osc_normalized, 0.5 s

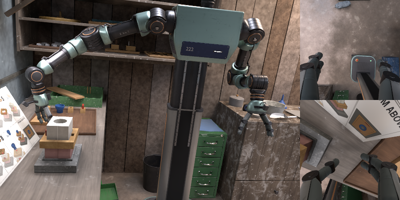R 136 -732 911, -10 18 -98, -74 -67 -5, 52, tips 0 -35 146, 12 34 146, -12 34 147. L 269 249 977, 30 0 -95, 0 -100 0, 126, tips 0 75 145, 12 -74 147, -12 -74 147. Base. Camera 1310 -355 1377, -96 9 -26, 7 99 10

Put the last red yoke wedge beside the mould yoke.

[-0.165, 0.102, -0.094, 0.030, 0.008, 0.119, 0.17, 0.000, 0.000, 0.000, 0.000, 0.000, 0.000, 0.000, 0.000, 0.000, 0.000, 0.000, 0.000, 0.000, 0.000, 0.000, -1.00, 0.000, 0.000, 0.000, 0.000, 0.000, 0.000, 0.000, 0.000, 0.000, 0.000, 0.000, 0.000]
